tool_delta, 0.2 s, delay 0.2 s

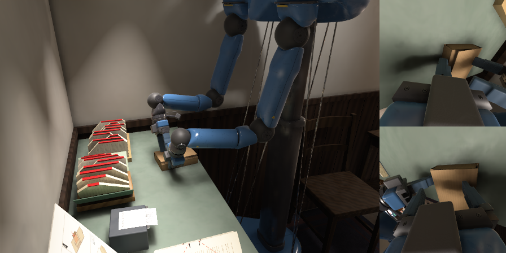R -116 603 1114, 21 85 -48, -32 52 79, 93. L -87 650 1044, -21 84 50, -32 -55 77, 0. Base. Camera 680, 0 41 91, 100 1 0

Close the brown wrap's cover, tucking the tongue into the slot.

R500501504501500500501 L500502502500500500501 B500500500
